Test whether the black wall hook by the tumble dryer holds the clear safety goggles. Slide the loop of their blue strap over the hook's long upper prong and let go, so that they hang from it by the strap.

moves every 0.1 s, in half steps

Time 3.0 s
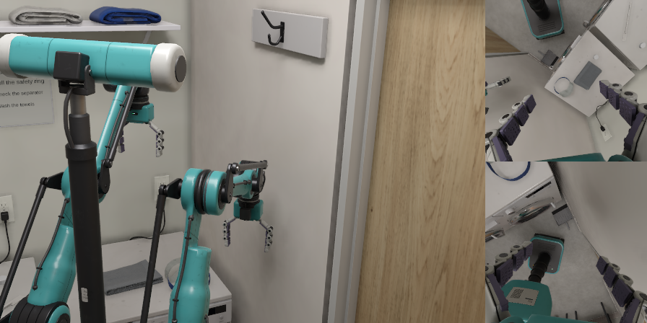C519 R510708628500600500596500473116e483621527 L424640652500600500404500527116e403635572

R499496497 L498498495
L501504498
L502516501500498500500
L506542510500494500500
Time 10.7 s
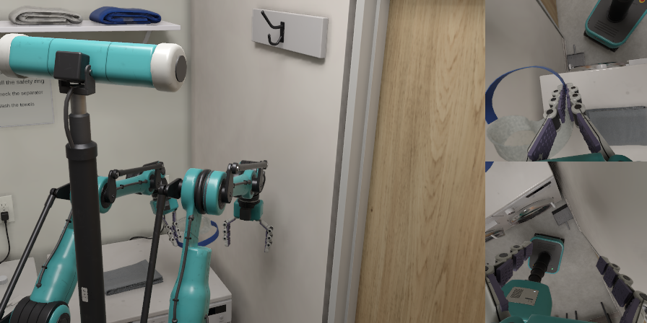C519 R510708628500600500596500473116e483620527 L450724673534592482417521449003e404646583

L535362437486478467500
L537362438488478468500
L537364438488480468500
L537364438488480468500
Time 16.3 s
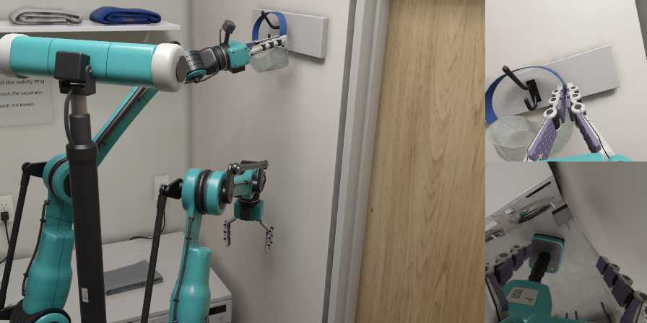C519 R511708627500600500596500473116e483621527 L528547612589477539541508409003e406616532

L518550505
L508538502
L502522501
hold
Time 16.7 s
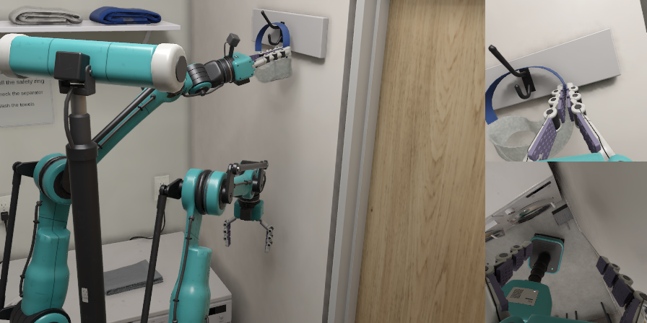C519 R511708627500600500596500473116e483621527 L530553613589475539542508410003e402615528

hold
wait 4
L495494497
hold
hold
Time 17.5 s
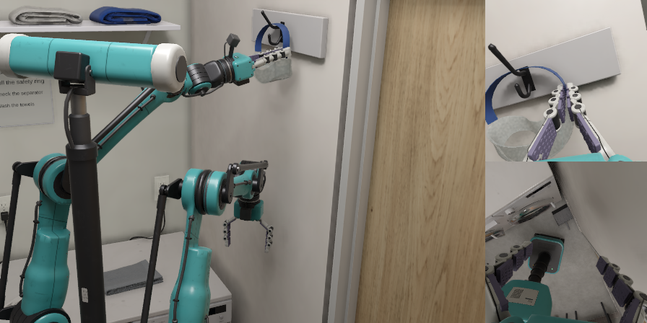C519 R511708628500600500596500473116e483621527 L530553613589476539542508410003e402615528

L495496497
hold
hold
L497496498500500500530
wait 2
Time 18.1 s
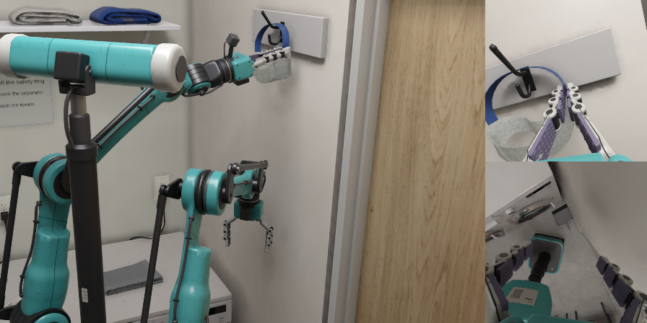C519 R511708628500600500596500473116e483621527 L530553614589476539542508410011e402615528

hold
hold
hold
L489498491
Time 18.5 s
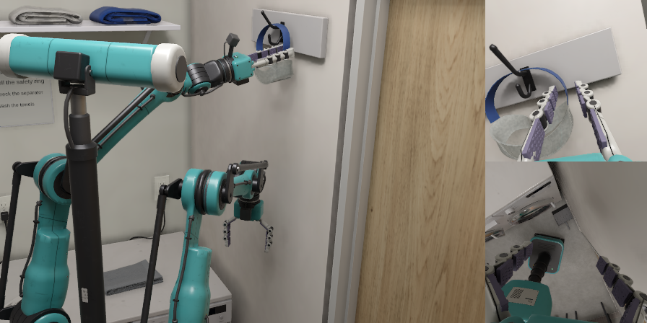C519 R511708628500600500596500473116e483621527 L530553614589476539542508410036e402615528

L474500485
L450502474
L424506464
L404512455500500500540
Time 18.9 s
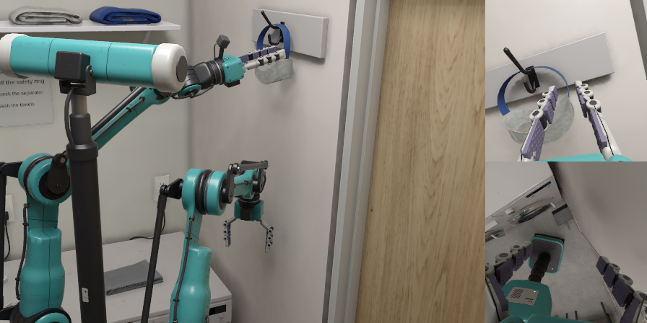C519 R511708628500600500596500473116e483621527 L522554610589476539542508410036e396613523

L389520449500500500540
L389526449500500500540
L399534452502502501540
L422530463499500502540
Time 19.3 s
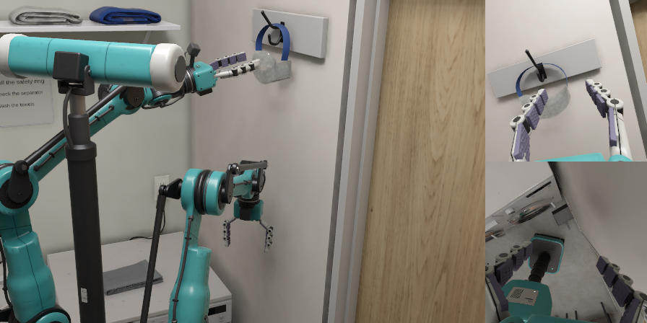C519 R510708627500600500596500473116e483621527 L504559602589475539542508410076e381613509

L455520477
L481508489499500502500
hold
hold
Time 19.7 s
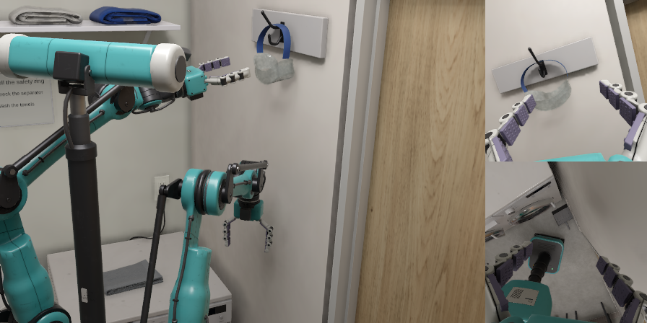C519 R510708628500600500596500473116e483621528 L500561601589476539542508410116e376614504

hold
hold
hold
hold
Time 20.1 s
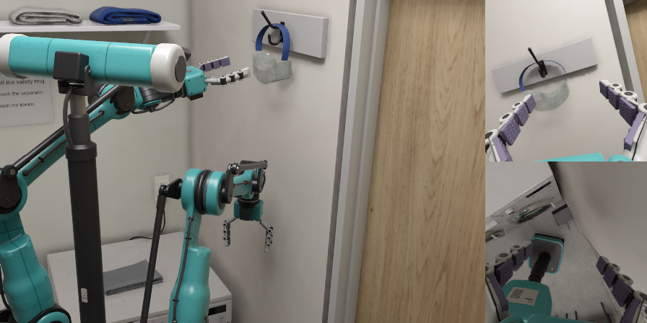C519 R510708628500600500596500473116e483621527 L500561601589476539542508410116e376614504

L499496497
hold
hold
hold
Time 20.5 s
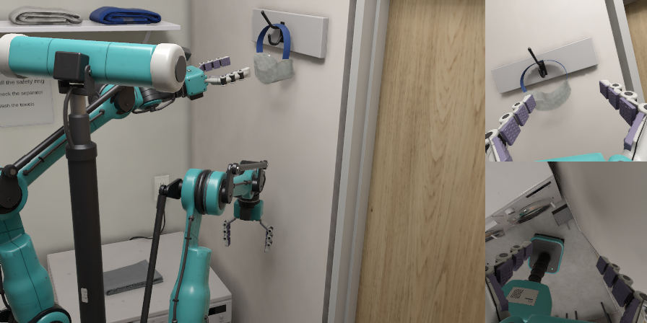C519 R510708628500600500596500473116e483621527 L500561601589476539542508410116e376614505

hold
hold
L499498497
hold
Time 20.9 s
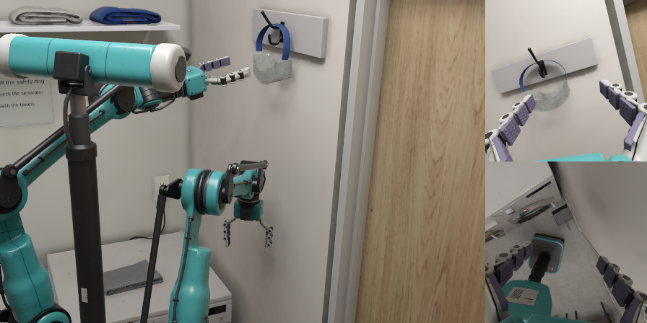C519 R510708628500600500596500473116e483621527 L501561601589476539542508410116e376614505

hold
hold
hold
hold
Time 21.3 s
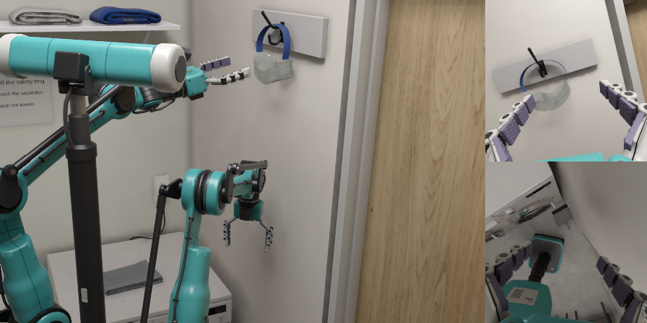C519 R510708628500600500596500473116e483621527 L501561601589476539542508410116e376614505

hold
hold
hold
hold
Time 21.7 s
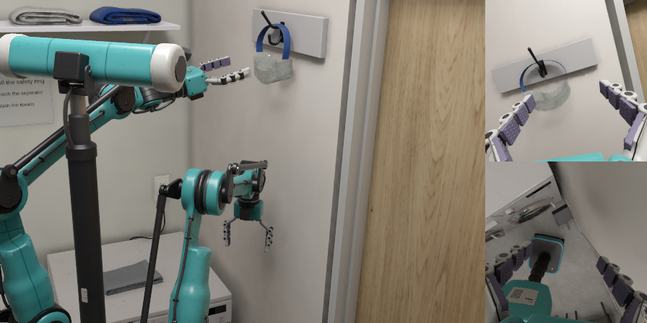C519 R510708628500600500596500473116e483621527 L501561601589476539542508410116e376614505

done
